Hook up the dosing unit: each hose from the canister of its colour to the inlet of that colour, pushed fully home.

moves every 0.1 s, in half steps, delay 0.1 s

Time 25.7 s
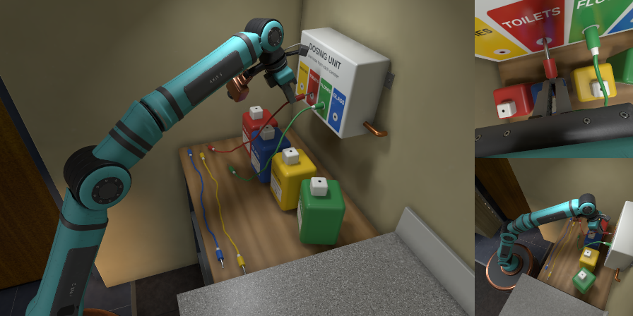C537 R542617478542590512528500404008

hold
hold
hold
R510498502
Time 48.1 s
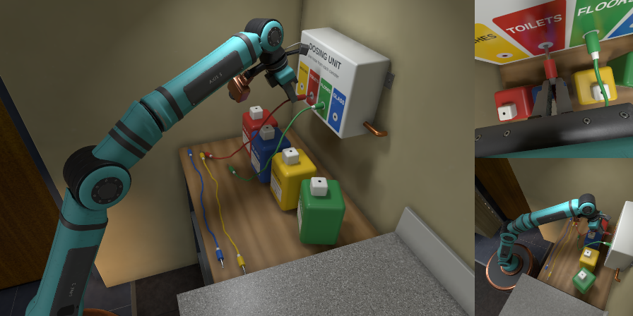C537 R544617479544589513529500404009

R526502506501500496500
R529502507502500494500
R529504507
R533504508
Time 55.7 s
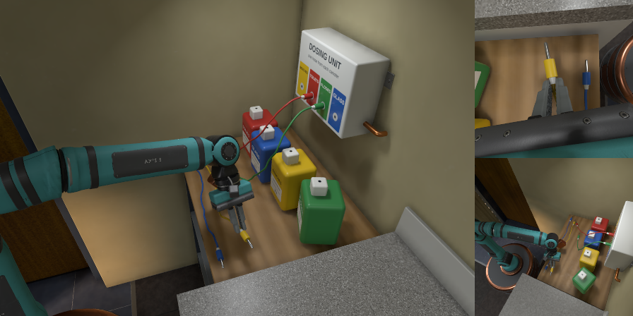C537 R501673400523588459413500450009

R536370591500444500500
R537372593500446500500
R536374595501446498500
R535376599501448498500
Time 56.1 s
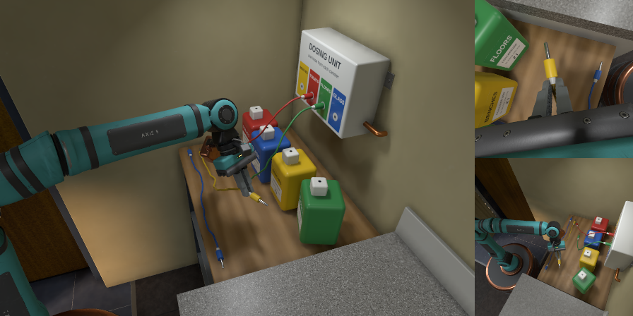C537 R507652415534588468433499425009

R534378603501448498500
R533384609500448500500
R536390614500448500500
R535398621500448500500
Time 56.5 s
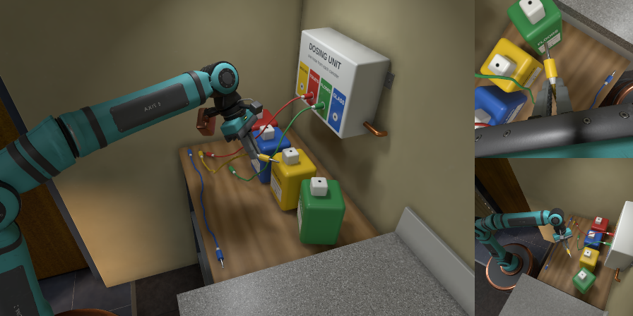C537 R513632433542588480458499409009

R534406629501448498500
R533420637501448498500
R533432643501446498500
R535450648502448501500
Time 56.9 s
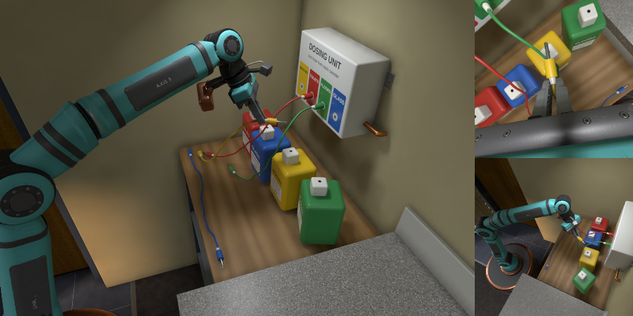C537 R518618454546589493486499401009

R538468652502448501500
R544492654503452499500
R549510647501456498500
R555520624501466498500
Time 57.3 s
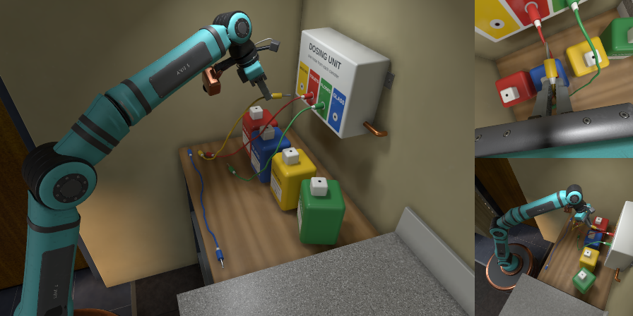C537 R525613479546589507515500401009

R556522594501476498500
R541516554
R523506524
hold
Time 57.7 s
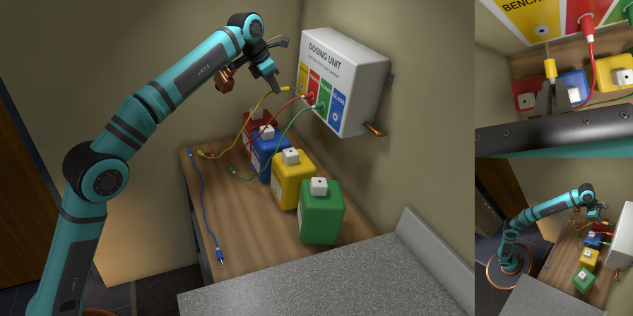C537 R533617494545589512528499404009

hold
hold
hold
hold
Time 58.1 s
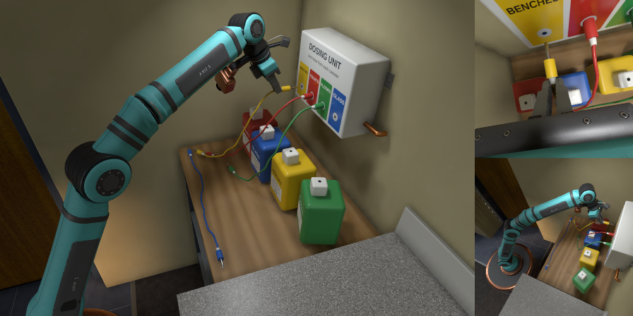C537 R534617495545588513528500404009

R500496496
hold
R500496494
hold
hold
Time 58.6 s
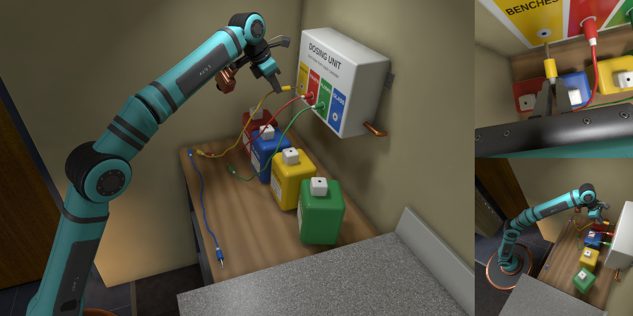C537 R534616494545588513528500404009

hold
hold
R510498502501498503500
R518498503
R526498506
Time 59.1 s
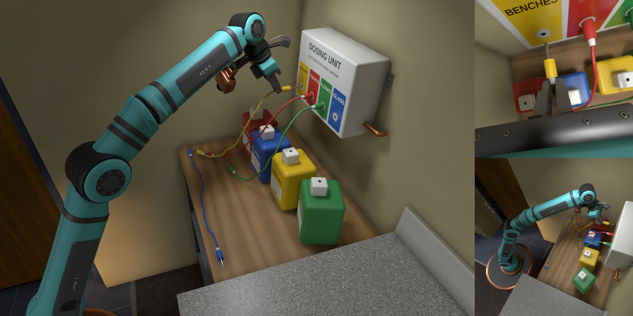C537 R534616494545588513528500404009

R526498506499500502500
R518496503
hold
hold
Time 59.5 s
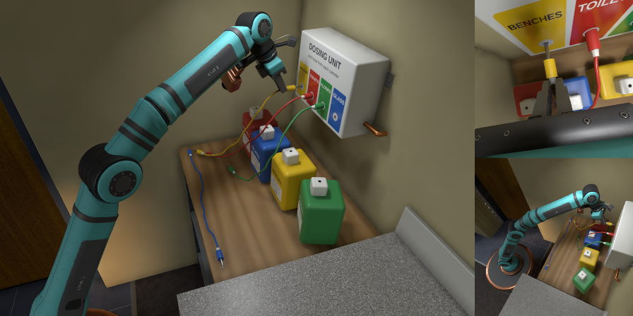C537 R538617496543589513529500404009

hold
hold
hold
R507498498
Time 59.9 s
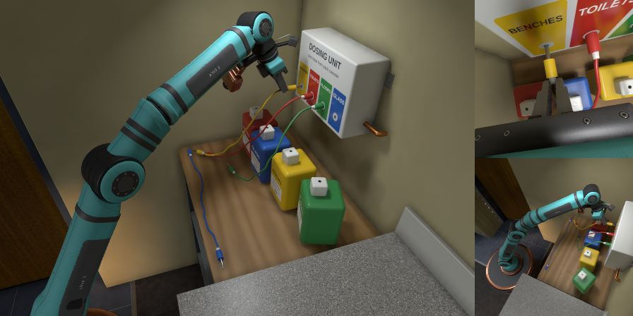C537 R539616496543589513529500404009

R516498502
R525500503501500498500
R528502506501500496500
R530504505502500494500
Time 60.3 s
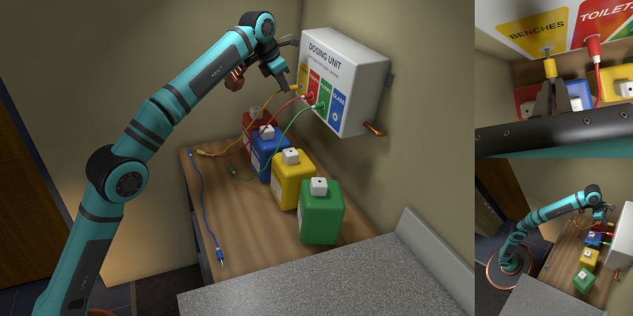C537 R540617496543589513529500404009

R532504506502500494500
R536506507
R540506509
R531506508
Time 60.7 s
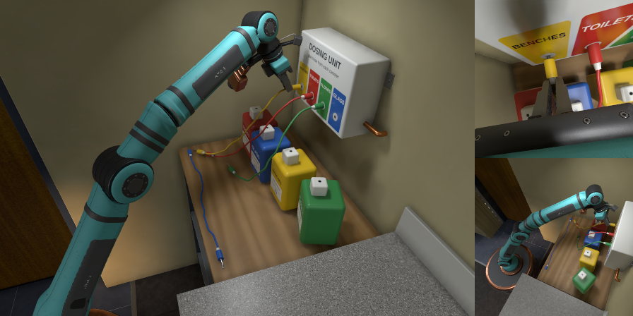C537 R543616497545589513528500404009

hold
R514504503501498498500
R506502500500498500500
R504502500
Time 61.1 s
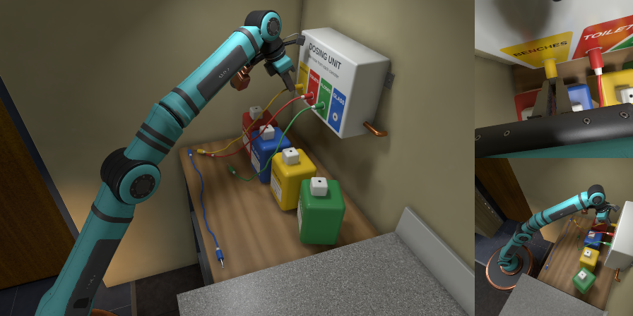C537 R545616497544589512528499404009

hold
R506502500
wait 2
R503502499
R499502497503500499517
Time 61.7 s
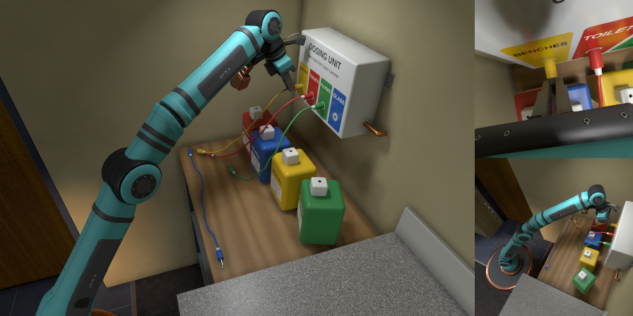C537 R545616497543589512529499404009

hold
hold
R496492494501500498500
hold
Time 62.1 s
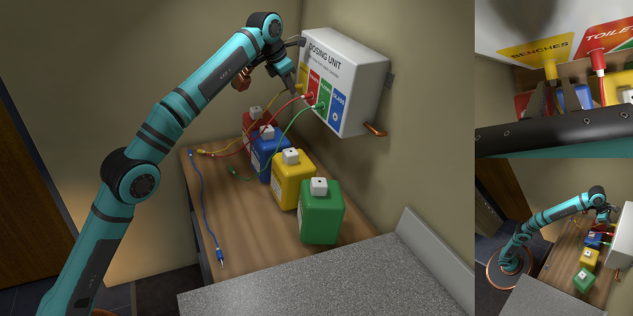C537 R545617498543589513529500404026

hold
hold
R488484491
R479472483500504500500
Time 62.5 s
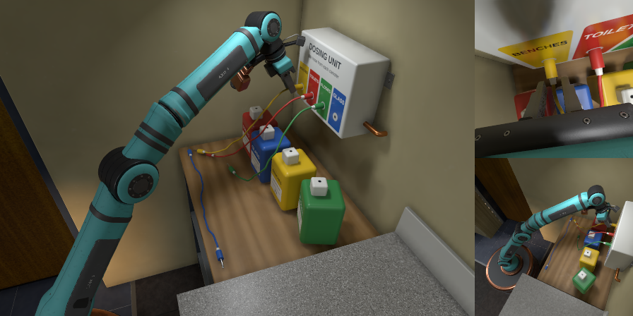C537 R545617497544589513529500404026

R463476462500514500500
R451494438500526500500
R434516409500540500500
R421532386500550500500
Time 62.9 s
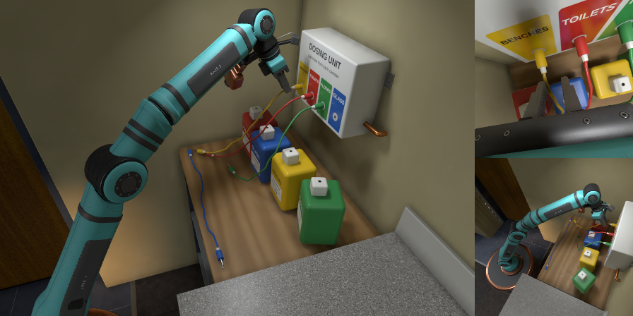C537 R539615491545589509520500402026

R414546373500556500500
R413554370500558500500
R413560370500558500500
R414564371500558500500
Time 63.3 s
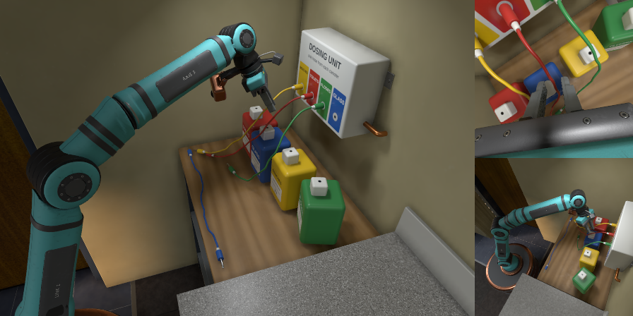C537 R525622471546589495489500401026

R414568373500556500500
R416572374500556500500
R419576375500556500500
R422582378499556502500
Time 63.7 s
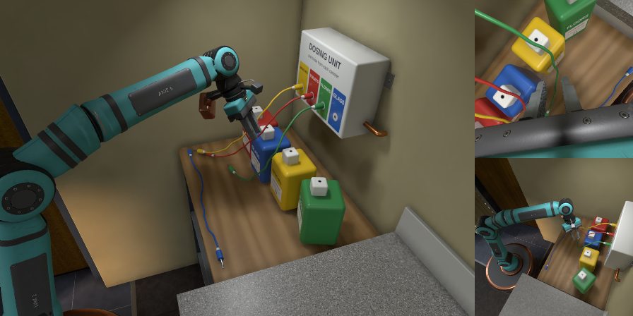C537 R512634451543588481458501409026

R427590382499554502500
R430596386499552502500
R433602391500552500500
R438606393500552500500
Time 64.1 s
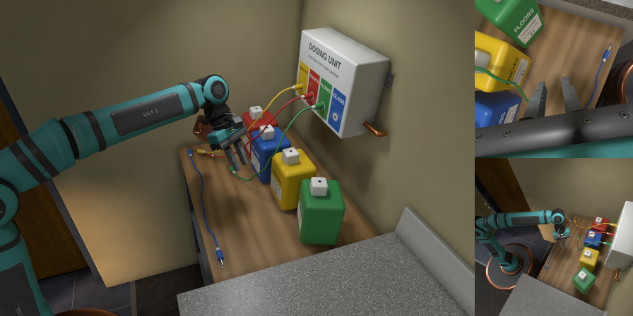C537 R500649432535588469432500426026

R443612397500552500500
R447616398499552502500
R447614398499552502500
R447608398499552502500
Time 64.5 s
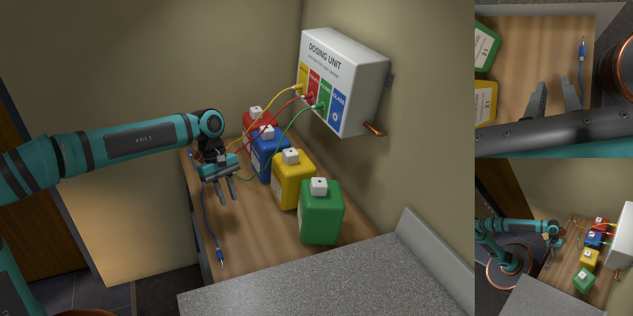C537 R491668415524588460414501449026

R451594409500546500500
R458574424500538500500
R472548451500524500500
hold
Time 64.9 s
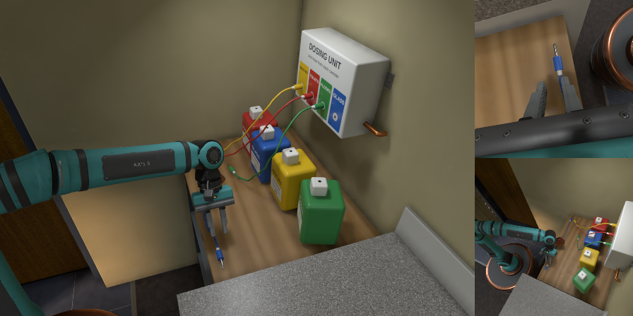C537 R484683401513588455404500473026

hold
R497500497500502500500
hold
hold
hold
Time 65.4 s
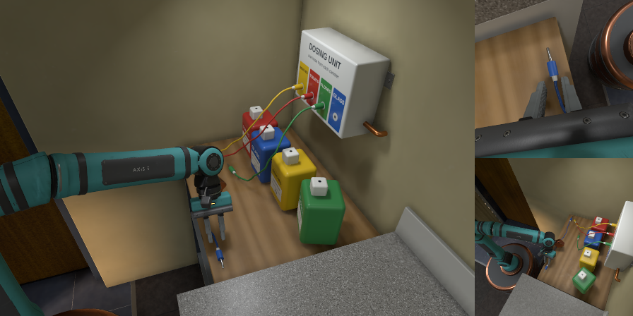C537 R483686398511588454403500476026

hold
hold
R499498502
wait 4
R497518497500496500503
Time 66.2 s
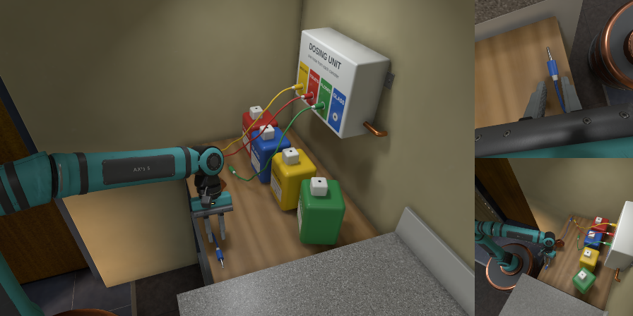C537 R483686399511588454403500476026

R496538494500494500500
R497548490500494500500
R500542489
R499528491500498500500
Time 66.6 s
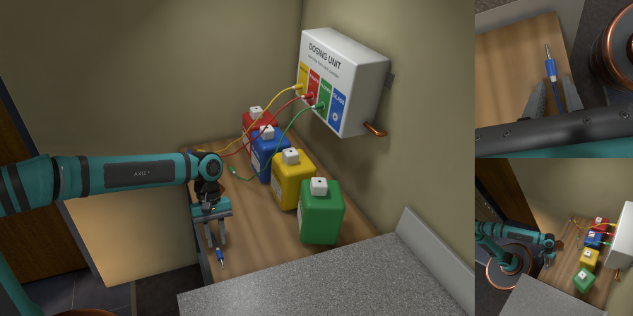C537 R483691398513588455404500474029

hold
hold
hold
R500498500500500500472
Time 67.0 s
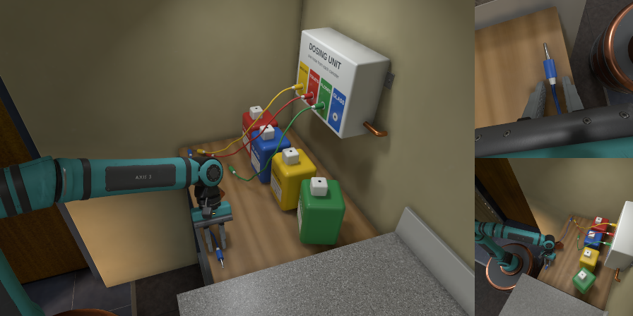C537 R483694397513588454404500473029

hold
hold
hold
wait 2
R501474503500496500500
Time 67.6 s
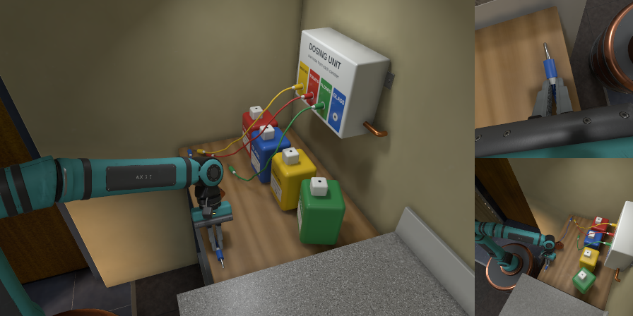C537 R483694397513588454404500473009

R506448507500490500500
R525420518500474500500
R546402530500460500500
R566392545500448500500
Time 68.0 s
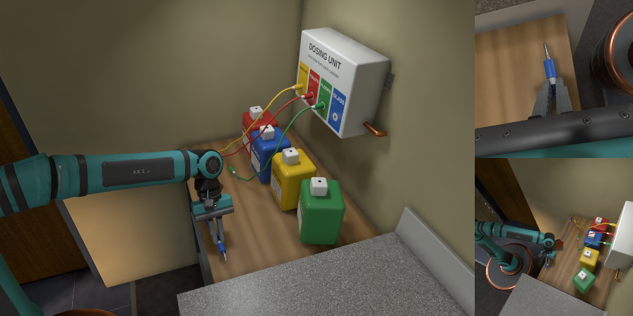C537 R485686399516588456406500465009

R578386553500440500500
R585384558501434498500
R588384561501432498500
R590386562501432498500
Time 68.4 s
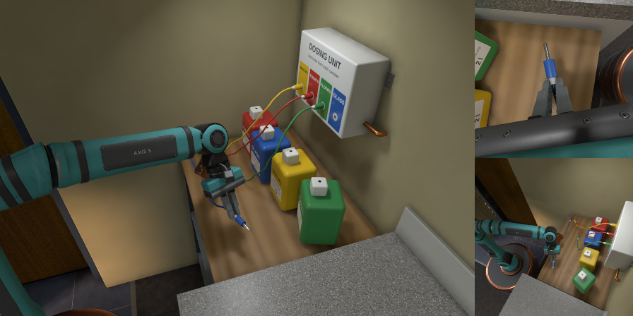C537 R498668408530589464423499436009

R591386565501434498500
R591386565501434498500
R590388567501434498500
R589388568501434498500
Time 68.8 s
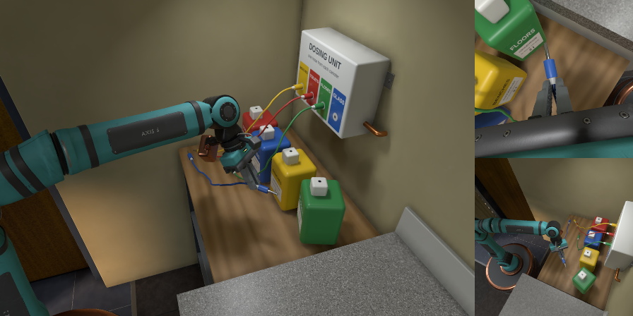C537 R513649419541589478453500412009

R589390568501434498500
R589392568501432498500
R591396569501432498500
R595402571501432498500
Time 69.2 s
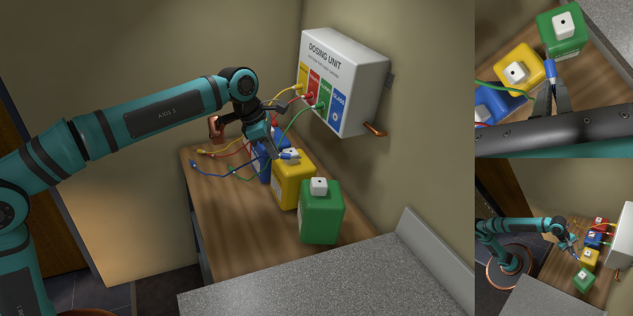C537 R528632430546589495489500401009

R598412568501438498500
R594432557501450498500
R582452544501464498500
R554474527
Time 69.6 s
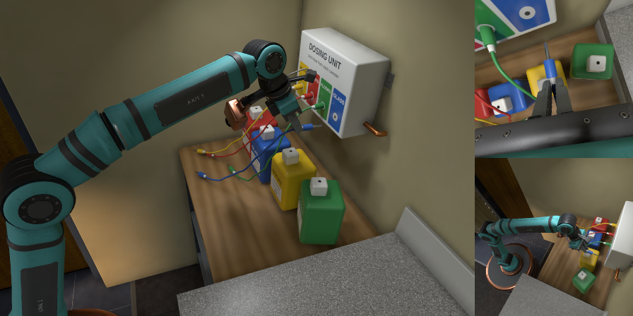C537 R544618441545589510522500402009

hold
R507494505
hold
hold
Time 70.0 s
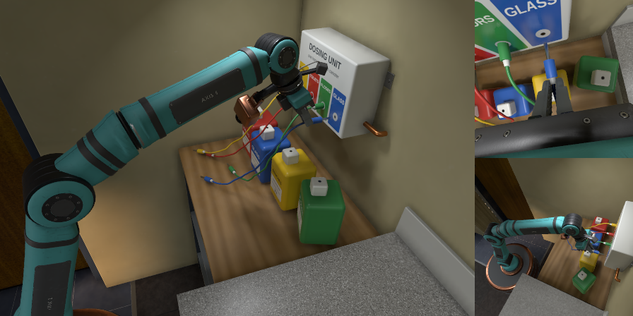C537 R549616444545588513528500404009

hold
hold
R508498501499498502500
R518498505
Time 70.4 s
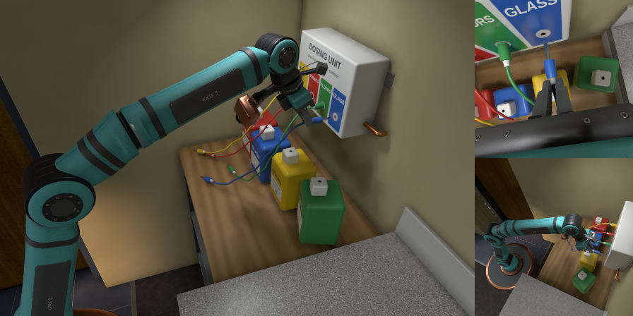C537 R549616444545589513528500404009

R526498506
R526498506499500502500
R516496504
hold
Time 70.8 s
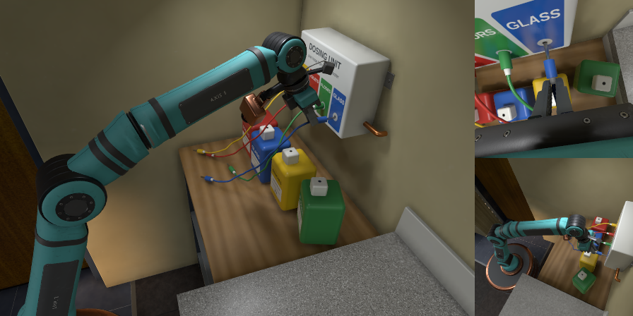C537 R553616445543589513528500404009

R502498501
hold
hold
hold
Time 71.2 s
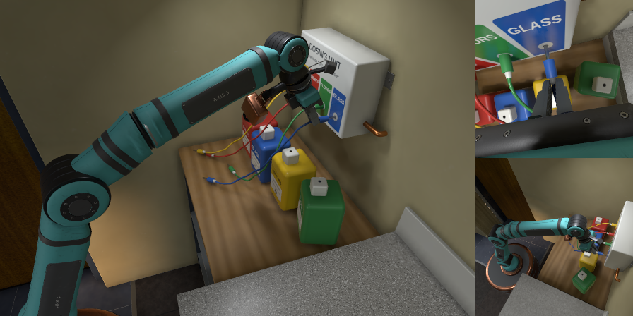C537 R554616445543589513528500404009

R506496502
R515496506
R523498507501500498500
R525502507501500496500
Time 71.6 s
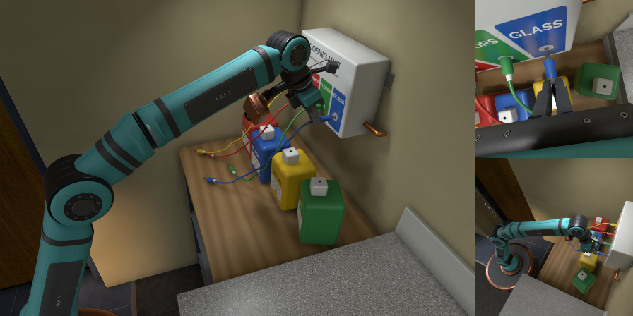C537 R555616446543589513528500404009

R531504508503500493500
R529504507
R535504509
R539506511
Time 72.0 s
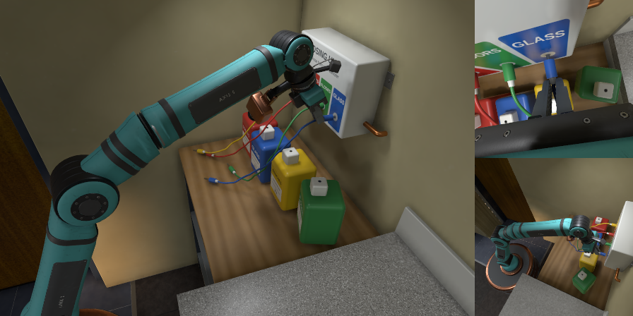C537 R557616446544589513528500404009

R532506510
R521504506
R514504503501500496500
R506500502501500498500
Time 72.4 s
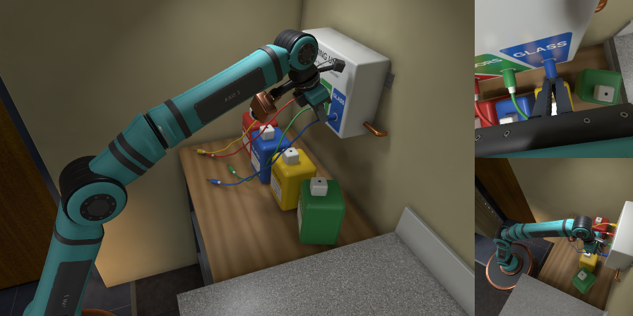C537 R560616447543589513528500404009

R504500501
hold
R504500501501500498500
hold
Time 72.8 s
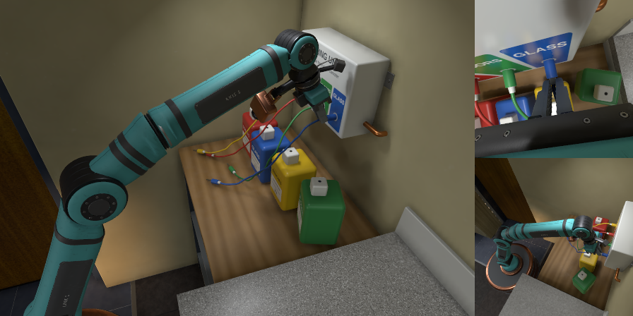C537 R560616447543589512528500404009

hold
hold
R503500499
R499500497501500498517
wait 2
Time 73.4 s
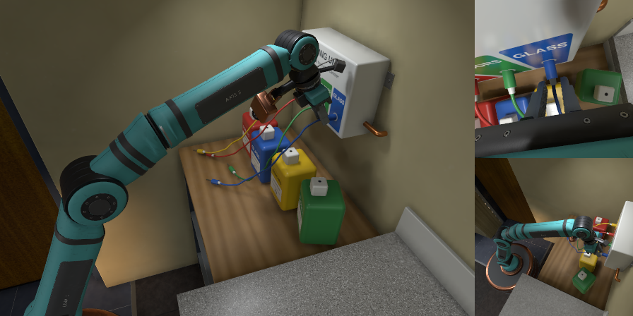C537 R560617447543589512528500404026

hold
hold
hold
R488486498500502500500
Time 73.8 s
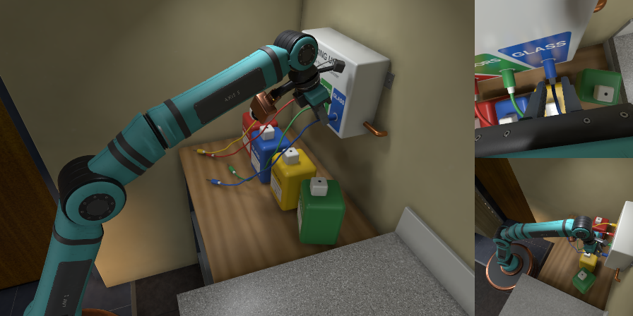C537 R560616447544589512528500404026

R476474495499508502500
R459476495500526504500
R446490496500546506500
R434506498499562508500
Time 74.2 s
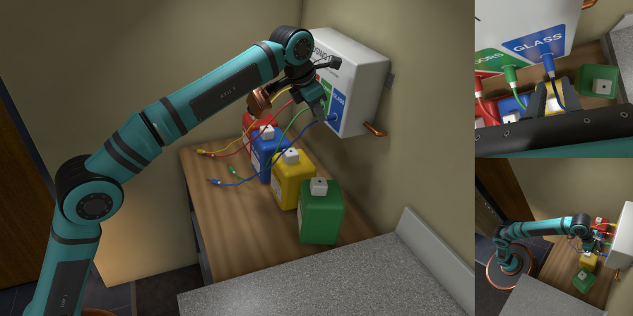C537 R556614446543590509520500402026

R426514497500572511500
R422516498501578513500
R421518500503580514500
R423522500503580514500
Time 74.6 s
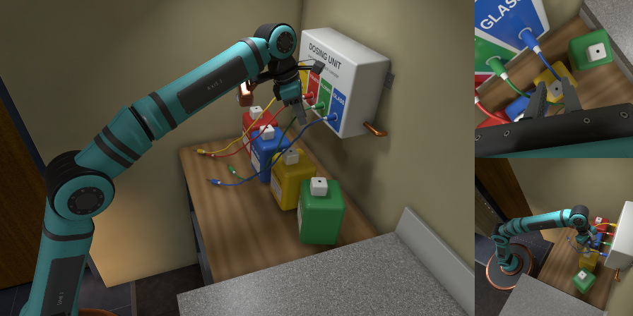C537 R544616446538592493480501402026

R422522502504580512500
R422522502506580511500
R421522504506580511500
R421524504509580510500
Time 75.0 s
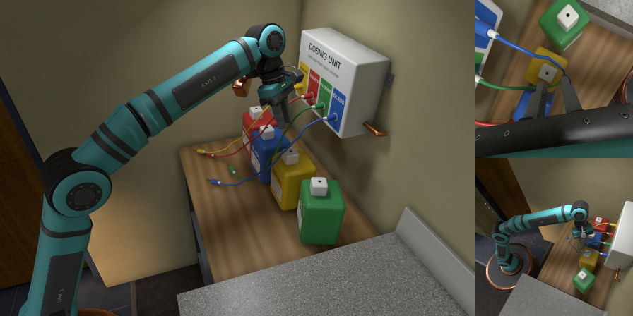C537 R532620447525595481439501421026

R423524505510580508500
R424526508512578509500
R426528508512578507500
R428530509513580505500
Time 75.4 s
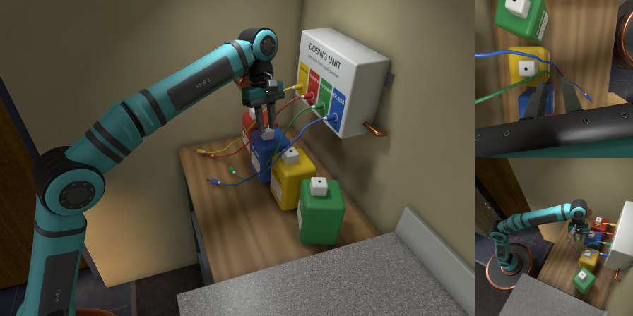C537 R519625448511597478410500456026

R427530511514580503500
R429530512514580503500
R431532512515580501500
R435536514513580499500
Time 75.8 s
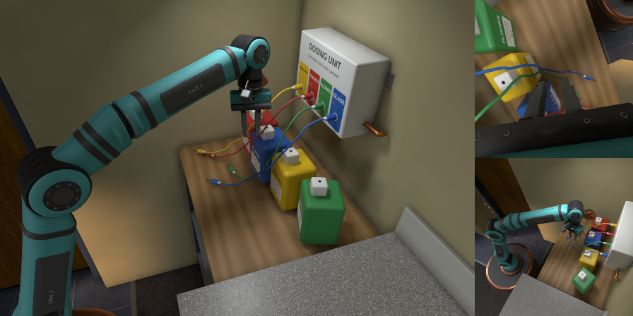C537 R508630450500599483400500500026

R437538514514580497500
R440542516512580496500
R444544517513580494500
R448548519511580494500
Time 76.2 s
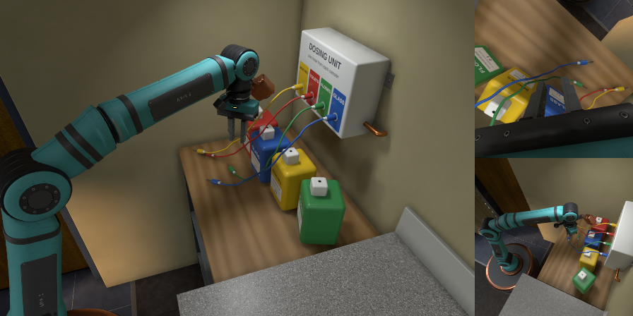C537 R498637452496600491410500544026

R451552517509580493500
R456558520509580493500
R462562522507580492500
R467568524505580491500
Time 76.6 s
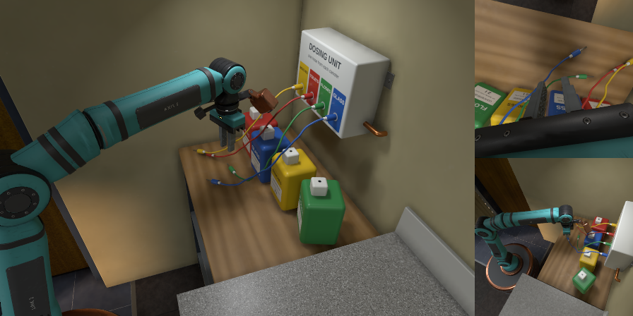C537 R490646456498600498439500579026

R472574523504580491500
R474578524503580493500
R477582526502580494500
R479582526500580494500
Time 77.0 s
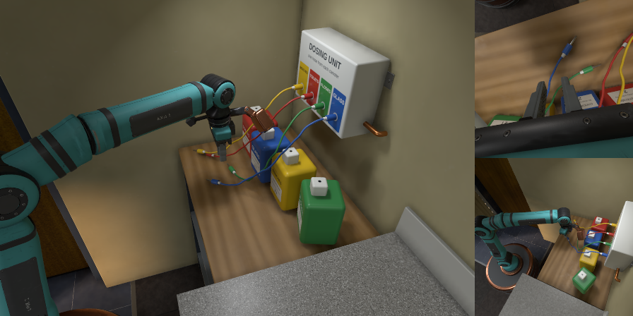C537 R486659460502600500481500598026

R479584526500580496500
R477586527500580496500
R476584525499578497500
R478578524499572497500
